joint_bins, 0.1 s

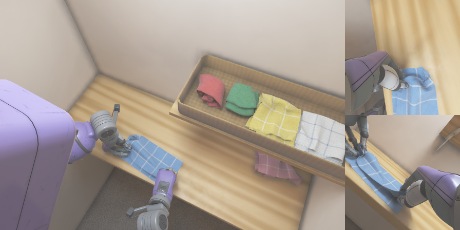R joints 0 11 -30 112 -27 -38 33, 386 -36 821, 38 8 -92, 90 20 39, 0, tips 15 42 124, 21 56 125, 3 51 125, -13 48 122. L joints 37 29 -36 98 35 -100 146, 425 155 825, 20 -54 -82, 28 -77 58, 0, tips 16 -40 125, 21 -50 126, 4 -48 125, -13 -47 122. Torso joints 505. Base. Camera 183 -213 1748, 42 26 -87, 44 -90 -5

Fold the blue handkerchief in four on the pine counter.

128 129 127 128 127 128 130 0 128 128 128 128 128 128 128 128 128 128 128 128 121 130 134 133 130 135 132 0 128 128 128 128 128 128 128 128 128 128 128 128 128 128 128 128
